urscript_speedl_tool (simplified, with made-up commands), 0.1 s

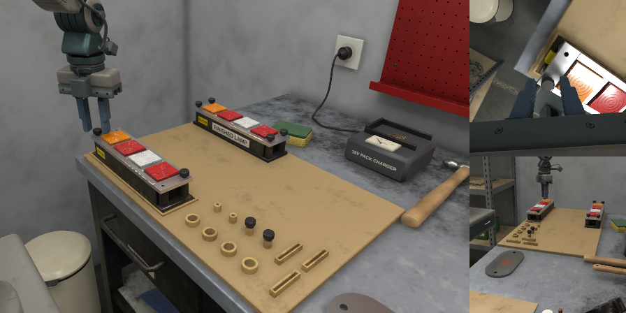R -274 334 724, 1 100 0, 99 -1 -16, 30. Base. Camera 415, 2 48 88, 100 -5 0

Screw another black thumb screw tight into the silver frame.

speedl(in_tool([0.000, 0.000, 0.000, 0.03, 0.01, -2.06]), a=5)
rq_move(185)
set_base([0.000, 0.000, 0.00])
